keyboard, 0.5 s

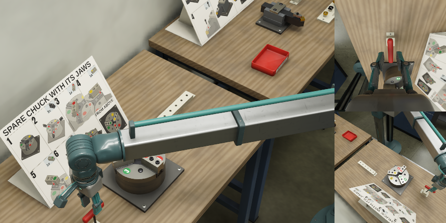R -219 1226 827, 0 100 0, -80 0 60, 32. Base. Camera 1390, 0 72 70, 100 1 0

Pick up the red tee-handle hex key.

> f45 w1
